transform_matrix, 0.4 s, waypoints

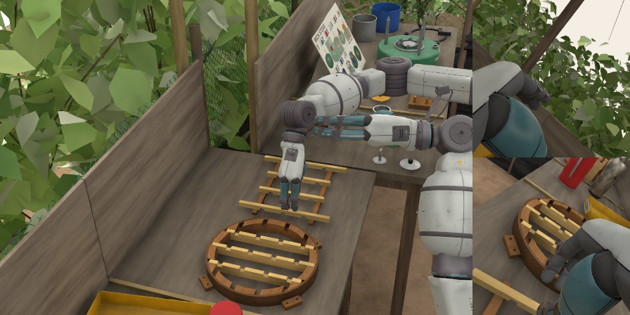R 802 -42 72, 2 6 -100, 24 97 6, 27, tips 21 34 153, 34 82 154, 9 82 154. L 693 151 454, 81 -55 -19, -58 -76 -29, 119, tips 21 13 152, 30 -130 154, 6 -130 154. Camera 769 1303 1123, 12 -82 -55, -99 -11 -5
right matrix: -0.972 0.236 0.016 0.802 0.236 0.970 0.060 -0.042 -0.001 0.062 -0.998 0.072; gripper: 0.027; thumb: 0.021 0.034 0.153; index: 0.034 0.082 0.154; middle: 0.009 0.082 0.154
left matrix: -0.018 -0.585 0.811 0.693 -0.351 -0.756 -0.553 0.151 0.936 -0.294 -0.191 0.454; gripper: 0.119; thumb: 0.021 0.013 0.152; index: 0.030 -0.130 0.154; middle: 0.006 -0.130 0.154

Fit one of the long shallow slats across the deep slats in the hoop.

right matrix: -0.970 0.244 0.008 0.799 0.244 0.968 0.061 -0.047 0.007 0.061 -0.998 0.058; gripper: 0.028; thumb: 0.022 0.034 0.153; middle: 0.009 0.081 0.154
left matrix: -0.017 -0.584 0.812 0.694 -0.351 -0.757 -0.552 0.151 0.936 -0.294 -0.192 0.454
